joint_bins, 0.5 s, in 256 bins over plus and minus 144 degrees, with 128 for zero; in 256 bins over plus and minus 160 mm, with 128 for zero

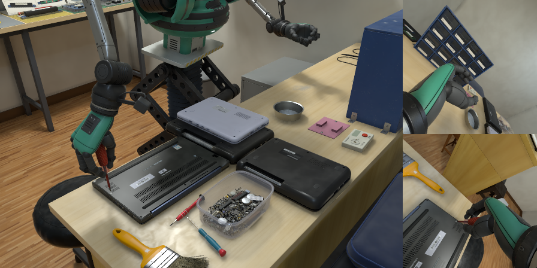R joints 17 128 -64 107 -89 42 -82, 204 -651 97, -8 23 -97, -16 -96 -21, 10, tips 16 33 124, 24 59 125, 6 57 125, -10 43 56, -22 42 51. L joints -66 59 31 137 41 22 95, 363 211 207, 37 -93 -2, -93 -36 -3, 42, tips 15 -18 124, 23 -75 126, 6 -75 125, -10 -40 66, -21 -39 60. Torso joints 228. Base. Camera 764 -1092 584, -47 72 -51, 84 54 -2

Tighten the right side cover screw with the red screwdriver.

127 127 128 128 127 128 129 2 128 128 128 128 128 128 128 128 128 128 128 128 128 128 128 128 128 128 128 128 128 128 112 128 128 128 128 128 128 128 128 128 128 128 128 128 128 128 128 128 128 128
